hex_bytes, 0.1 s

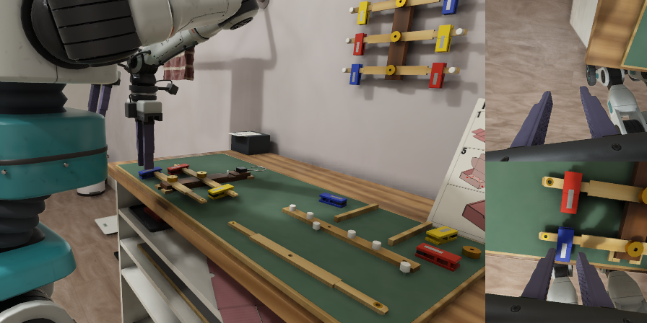R -249 222 868, 0 100 0, 58 0 -82, 34. L -478 140 1107, -15 97 -20, 80 0 -59, 45. Base. Camera 279, 1 23 97, 100 -4 0

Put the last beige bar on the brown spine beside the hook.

8709377B18018038FABB5800800800800800800A54800800800
